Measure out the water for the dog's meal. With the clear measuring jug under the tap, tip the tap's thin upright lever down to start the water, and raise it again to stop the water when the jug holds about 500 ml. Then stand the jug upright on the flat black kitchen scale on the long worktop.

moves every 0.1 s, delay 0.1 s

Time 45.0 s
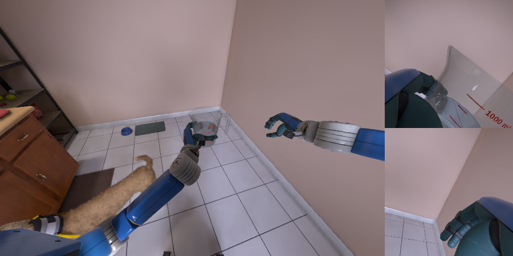C539 R581587353476588541522464591025t515527624i521567625m504567625e632531244 L513588356573518566567500426096t513514621i519395622m503399626e435626271

B556476485
B554477485
B552478486
B550479486
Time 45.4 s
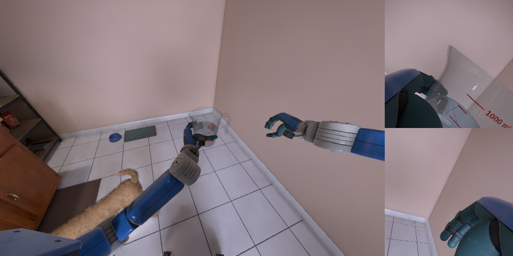C539 R581587353476588541522464591025t515527624i521567625m504567625e630531241 L513588356573518566567500426096t513514621i519395622m503399626e433626268

B548479487
B545481487
B543482488
B541483489
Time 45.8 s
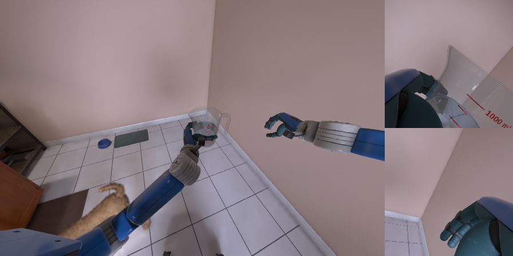C539 R581587353476588541522464591025t515527624i521567625m504567625e631531244 L513588356573518566567500426096t513514621i519395622m503399626e434626271

B538484490
B535486491
B531487491
B529488492
